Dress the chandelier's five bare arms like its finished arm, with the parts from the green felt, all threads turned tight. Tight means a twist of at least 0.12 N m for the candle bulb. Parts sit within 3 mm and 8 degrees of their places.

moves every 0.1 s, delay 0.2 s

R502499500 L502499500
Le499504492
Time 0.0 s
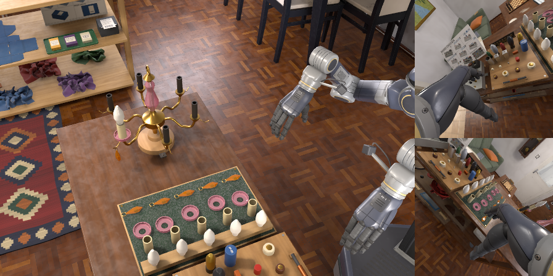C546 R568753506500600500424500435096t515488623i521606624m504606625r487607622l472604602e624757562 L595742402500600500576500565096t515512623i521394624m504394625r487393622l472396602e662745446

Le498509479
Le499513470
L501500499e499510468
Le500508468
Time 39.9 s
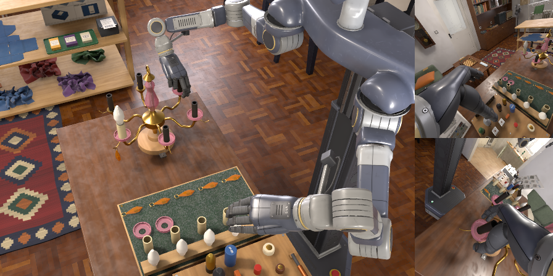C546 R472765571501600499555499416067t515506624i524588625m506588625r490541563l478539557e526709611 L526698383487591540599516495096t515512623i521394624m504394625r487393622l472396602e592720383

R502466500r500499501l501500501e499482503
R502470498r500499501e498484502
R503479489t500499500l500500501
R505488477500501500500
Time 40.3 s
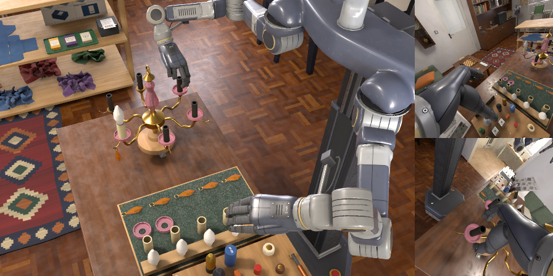C546 R472752571501600500555499416069t515505624i524589625m506589625r490541565l479539559e526702612 L526698383487591540599516495096t515512623i521394624m504394625r487393622l472396602e592720383

R508493464500504500500
R510495455500508500500e497503498
R510496451499510500500e496501498
R511496450499511500500e494502497
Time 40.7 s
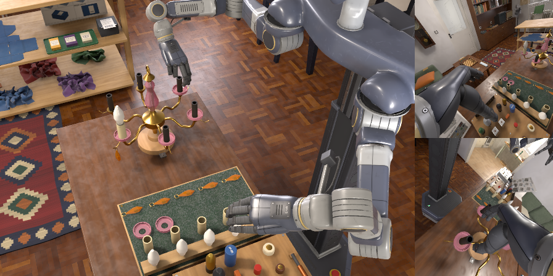C546 R474746561501600500552499415070t515505624i524589625m506589625r490540566l478539560e525701612 L526698383487591540599516495096t515512623i521394624m504394625r487393622l472396602e592720383

R511497449500511501500e491504495
R510498449500512501500e488503493
R508500449499512500500e484501491
R505503449499512500500e479499488
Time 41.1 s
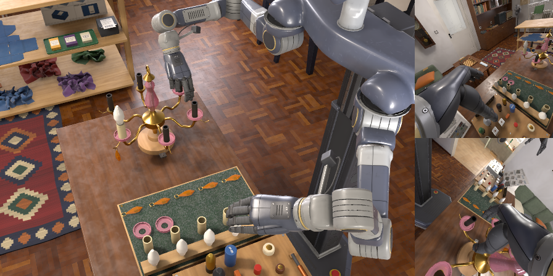C546 R478744539501600500538500408070t515505624i524589625m506589625r490540566l478539560e522701610 L526698383487591540599516495096t515512623i521394624m504394625r487393622l472396602e592720383

R502506450499513501500e476499484
R499508450499513501500e474498482
R496512450499513501500e471496478
R492515452500514501500
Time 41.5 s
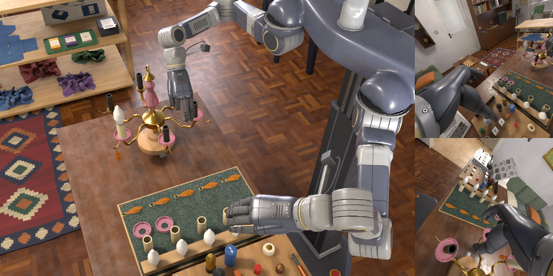C546 R480746516501600500520500402070t515505624i524589625m506589625r490540566l478539560e513701605 L526698383487591540599516495096t515512623i521394624m504394625r487393622l472396602e592720383

R489517454500514501500
R486520455499514501500
R484522457499514501500
R482524459500513501500e476504463
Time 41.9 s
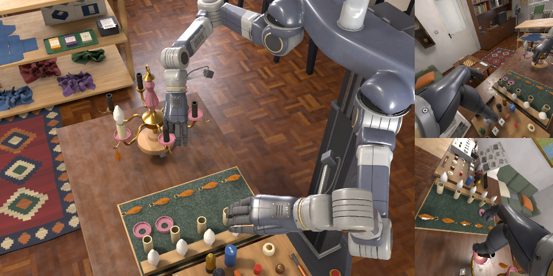C546 R477752494501600500500500400070t515504624i524589625m506589625r490540566l478539560e500699593 L526698383487591540599516495096t515512623i521394624m504394625r487393622l472396602e592720383

R480526461500513501500e478505459
R478527462500513501500e482508460
R476528464500513501500e486512460
R476529465500513501500e489514458
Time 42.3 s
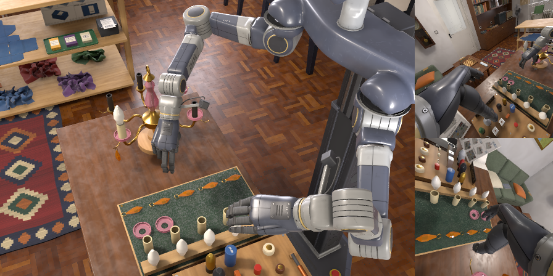C546 R470763475501600500479500402070t515504624i524589625m506589625r490540566l478539560e490701576 L526698382487591540599516495096t515512623i521394624m504394625r487393622l472396602e592720383

R476529466500512502500e492515457
R476530466500512502500e495516454
R476531466500512501500e499517453
R477532468500511501500e503517453
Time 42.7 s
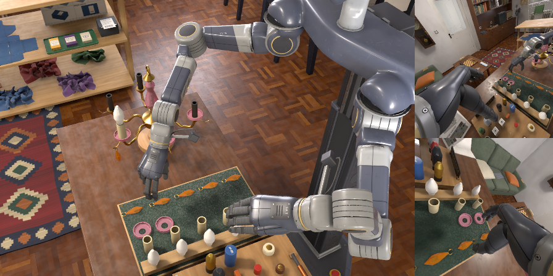C546 R460775458501600500461501408070t515504624i524589625m506589625r490540566l478539560e485707558 L526698382487591540599516495096t515512623i521394624m504394625r487393622l472396602e592720383

R480531472500509502500e506516456
R483528478500508502500e509515461
R489522487e508513472
R494515495
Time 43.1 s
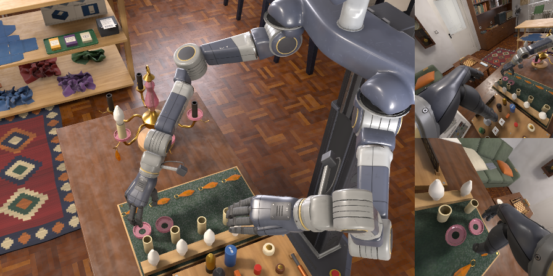C546 R450789443501600500447501415070t515504624i524589625m506589625r490540566l478539560e485714538 L526698382487591540599516495096t515512623i521394624m504394625r487393622l472396602e592720383

R497508500
hold
hold
hold
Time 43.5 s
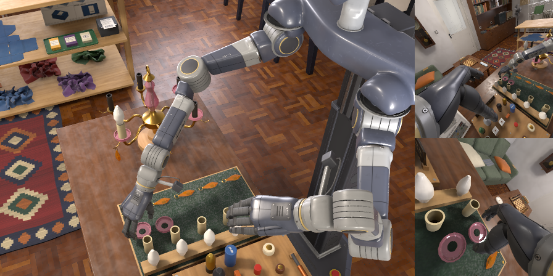C546 R447796439500600500444500417070t515504624i524589625m506589625r490540566l478539560e488718530 L526698382487591540599516495096t515512623i521394624m504394625r487393622l472396602e592720383

hold
hold
R501499503
hold
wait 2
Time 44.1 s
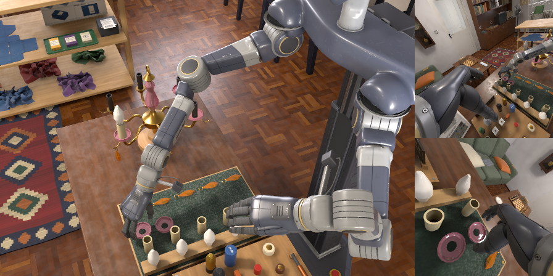C546 R447796439500600500444500417070t515504624i524589625m506589625r490540566l478539560e488718530 L526698382487591540599516495096t515512623i521394624m504394625r487393622l472396602e592720383

R501505502
R501511503t500504500i500496500m500496500
R501513503t500512500i500488500m500488500
R500511502t500502500i500499500m500499500
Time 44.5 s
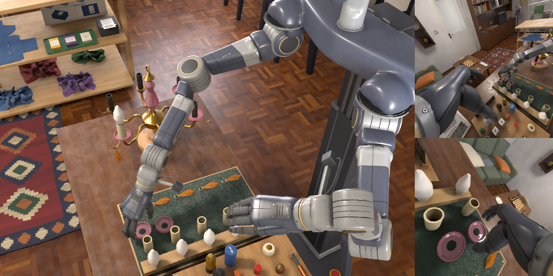C546 R447797440500600500444500417070t515504624i524589625m506589625r490540566l478539560e488718530 L526698382487591540599516495096t515512623i521394624m504394625r487393622l472396602e592720383

R501507501t500506500i500498500m500497500r500500499l501500499
Ri500495500m500495500r500500501l501500500
R501500502500501500500t500503500i500495500m500495500r500500501
Rt500499500i500495500m500499500
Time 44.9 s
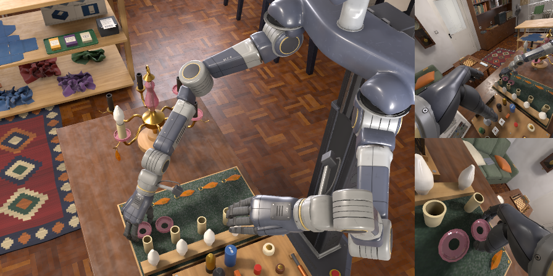C546 R447802440500600500444500417058t515511625i524584626m506583625r490540566l479539560e490721529 L526698382487591540599516495096t515512623i521394624m504394625r487393622l472396602e592720383

R501500502500500500500t500505500i500499500m500499500r500500499
Rt501511499i500497500m500496499r500500497l500500498
R501499502t501516498i499495500m500493499
R501494501i499494499r500500497l500500497
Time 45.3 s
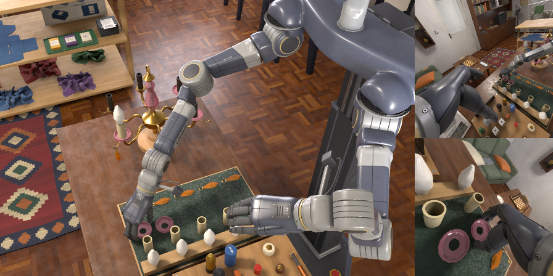C546 R447802440500600500443500418052t515513625i524580626m506581625r490540566l479539560e490721529 L526698382487591540598516495096t515512623i521394624m504394625r487393622l472396602e592720383

R500486501t501515498i499491499m500491499r500500497
R499473504m500491498r500500497l501500498e492485507
R497463507m500492498r500500497l501501498e490479513
R492456512500499500500e491480517
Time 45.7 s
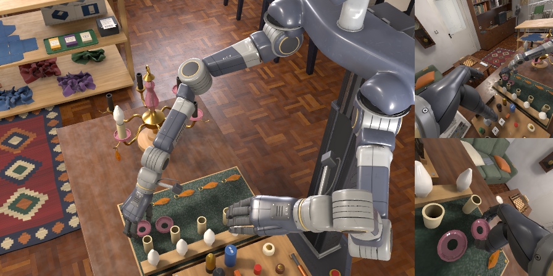C546 R447798440500600500443500418050t515515624i524580626m506580626r490540562l479539556e489720530 L526698382487591540599516495096t515512623i521394624m504394625r487393622l472396602e592720383

R488455517r500500497l500500498e492480519
R484456521500499499500e493480519
R482459525500498499500r500501498l500500498e495483520
R479461527e497486520
